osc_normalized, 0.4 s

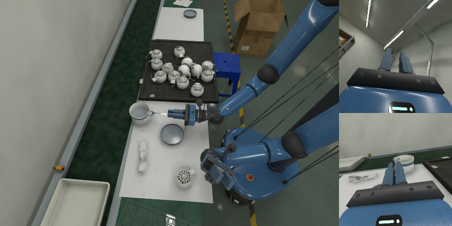R 658 51 113, 100 -1 2, -1 -100 5, 8. L 480 418 333, -1 59 80, 88 -38 29, 24. Camera 613 567 847, 5 -58 -82, -100 -8 -1

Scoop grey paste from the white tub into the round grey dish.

[-0.406, 0.208, -0.006, -0.001, 0.007, -0.001, 1.00, 0.000, 0.000, 0.000, 0.000, 0.000, 0.000, 0.50]
